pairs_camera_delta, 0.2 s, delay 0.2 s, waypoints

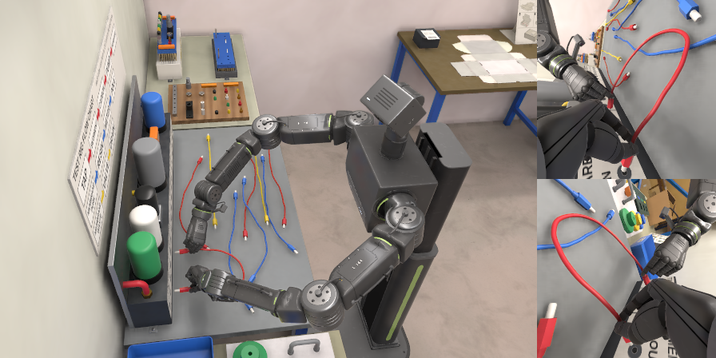R -255 231 1496, -51 67 55, 17 70 -69, 0, tips 13 32 104, 15 47 105, 6 38 52, -8 36 47, -19 35 43. L -232 331 1389, -60 62 51, 9 68 -72, 0, tips 12 -31 105, 14 -46 106, 5 -38 52, -9 -36 47, -18 -35 43. Base. Camera 1279, 4 -72 -69

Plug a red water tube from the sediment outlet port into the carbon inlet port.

R: position x=-2 y=-1 z=-1 rotation rx=+0.1 ry=-0.2 rz=+0.3 grip=+1 thumb thumb_x=+0 thumb_y=+10 thumb_z=-3 index index_x=+0 index_y=-8 index_z=-3 middle middle_x=+0 middle_y=+0 middle_z=+1 ring ring_x=+0 ring_y=+0 ring_z=+0 little little_x=+0 little_y=+0 little_z=+0 | L: position x=-2 y=-1 z=+0 rotation rx=-0.1 ry=+0.0 rz=+0.1 thumb thumb_x=+1 thumb_y=-13 thumb_z=-4 index index_x=+2 index_y=+15 index_z=-6 middle middle_x=+0 middle_y=+0 middle_z=+1 ring ring_x=+0 ring_y=+1 ring_z=+0 little little_x=+1 little_y=+1 little_z=+1 | base forward=-1 left=+0 turn_left=+0.0
